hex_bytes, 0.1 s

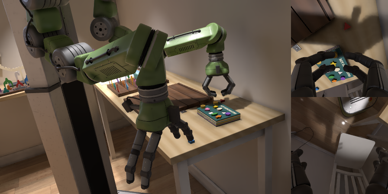R -12 333 503, 0 100 0, 59 0 81, 126, tips 19 -94 133, 18 94 134, -18 95 134, -18 -94 134. L 246 413 1034, -1 99 -10, 99 0 -14, 19, tips 18 18 131, 18 -18 130, -18 -18 131, -18 17 130. Base. Camera 454, -5 34 94, 99 16 0

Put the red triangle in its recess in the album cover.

7FB8088018008008000008008008008008008008008008008008008008C983884B80C7FA84FD6A800800800800800800800800800800800800800800800
